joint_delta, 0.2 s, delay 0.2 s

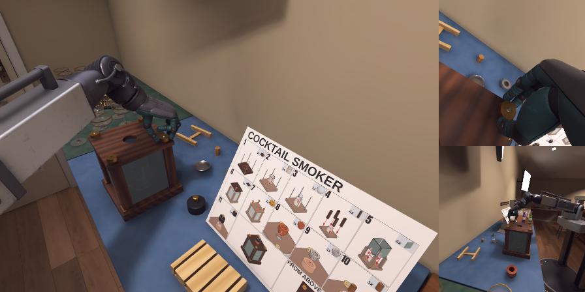R joints -22 97 161 -26 -70 46, 749 214 1079, 0 0 -100, 93 -36 0, 23, tips 15 27 122, 24 65 123, 6 65 123, -8 31 78, -18 32 70. Torso joints 706. Base. Camera 366 -294 1457, 65 52 -56, 61 -79 -2

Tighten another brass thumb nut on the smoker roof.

R493499507473473560482t503529488i498484496m499486493r500499496l501499496 B500500500
